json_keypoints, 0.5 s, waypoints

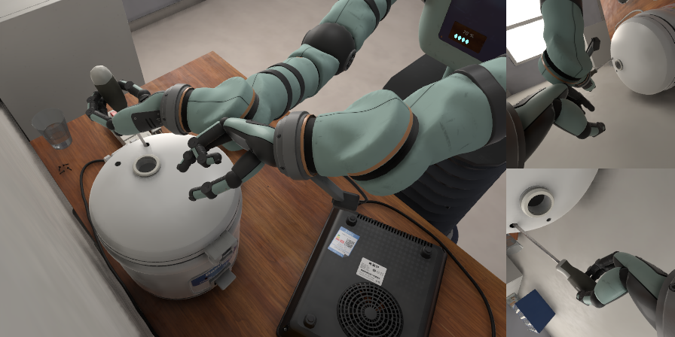R 715 -267 390, -4 -100 -6, 99 -3 -17, 23, tips 12 20 104, 19 56 105, 5 56 105. L 724 -45 427, 85 -25 -47, 28 96 0, 15, tips 13 -20 104, 13 -59 105, 5 -37 62. Camera 834 185 778, -39 -45 -80, -76 65 1
{"right": {"points": [720.1, -147.0, 398.0, 694.0, -266.0, 394.0, 736.6, -267.3, 386.7], "thumb": [12.1, 20.3, 104.2], "index": [19.4, 56.3, 104.9], "middle": [5.0, 56.1, 104.7]}, "left": {"points": [621.8, -15.5, 483.2, 728.5, -28.5, 427.0, 718.5, -62.4, 427.1], "thumb": [12.8, -19.9, 104.4], "index": [12.6, -59.0, 105.0], "middle": [5.0, -36.8, 62.5]}}

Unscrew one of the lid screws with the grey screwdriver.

{"right": {"points": [687.9, -149.1, 398.8, 691.2, -269.7, 390.8, 719.1, -265.3, 387.2], "thumb": [16.9, 36.0, 100.2], "index": [18.5, 49.0, 103.0], "middle": [4.4, 49.2, 102.3]}, "left": {"points": [621.8, -16.0, 482.6, 728.7, -29.1, 426.7, 718.8, -62.8, 426.8], "thumb": [13.0, -19.9, 104.4], "index": [12.4, -59.2, 105.0], "middle": [4.9, -36.2, 62.0]}}
